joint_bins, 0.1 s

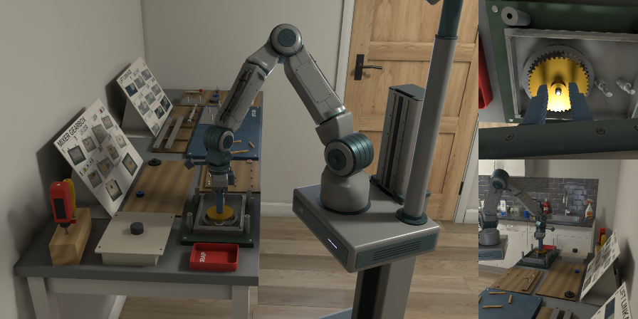R joints -111 -39 -117 128 -51 45 45, 424 -119 79, -1 0 -100, -28 -96 0, 27. Torso joints 558. Base. Camera 823 1069 842, -33 -84 -44, -93 36 1

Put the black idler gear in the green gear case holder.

130 130 131 127 131 130 126 62 128 128 128 128
